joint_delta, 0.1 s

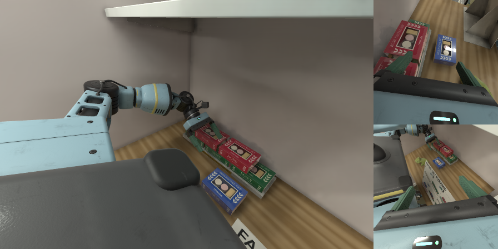R joints 90 72 -1 131 -41 87 4, 246 -234 490, 22 78 -58, 96 -26 1, 110. L joints 97 83 -92 91 -34 67 -94, 439 402 141, 14 -81 -57, -98 -17 1, 110. Torso joints 450. Base. Head 59 37. Camera 132 75 559, 41 69 -60, 86 -51 0

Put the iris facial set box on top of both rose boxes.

R501500499500499500500500 L478516499595484424528500
